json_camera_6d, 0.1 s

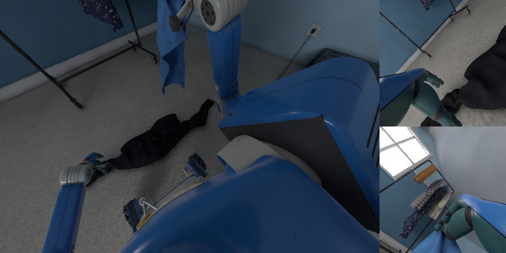R -84 -368 340, -51 -29 81, -33 -80 -49, 0, tips 7 49 118, 19 35 119, 4 61 124. L -458 200 670, 0 52 85, 62 67 -41, 92, tips 15 7 124, 21 -99 126, 4 -101 125. Base. Head -37 59. Camera 839, 0 -52 -85
{"right": {"position": [-0.084, -0.368, 0.340], "rotation": [-0.795, 0.518, -0.315, -0.329, -0.805, -0.494], "gripper": 0.000, "thumb": [0.007, 0.049, 0.118], "index": [0.019, 0.035, 0.119], "middle": [0.004, 0.061, 0.124]}, "left": {"position": [-0.458, 0.200, 0.670], "rotation": [0.787, -0.525, 0.324, 0.617, 0.670, -0.413], "gripper": 0.092, "thumb": [0.015, 0.007, 0.124], "index": [0.021, -0.099, 0.126], "middle": [0.004, -0.101, 0.125]}, "base": [0.000, 0.000, 0.000], "head": [-0.650, 1.022]}

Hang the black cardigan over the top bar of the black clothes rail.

{"right": {"position": [-0.084, -0.368, 0.340], "rotation": [-0.795, 0.519, -0.314, -0.330, -0.804, -0.495], "gripper": 0.000, "thumb": [0.018, 0.066, 0.109], "index": [0.018, 0.024, 0.113], "middle": [0.004, 0.052, 0.120]}, "left": {"position": [-0.449, 0.192, 0.718], "rotation": [0.803, -0.510, 0.308, 0.596, 0.687, -0.416], "gripper": 0.092, "thumb": [0.015, 0.007, 0.125], "index": [0.021, -0.101, 0.126], "middle": [0.004, -0.101, 0.125]}, "base": [0.000, 0.000, 0.000], "head": [-0.650, 1.022]}
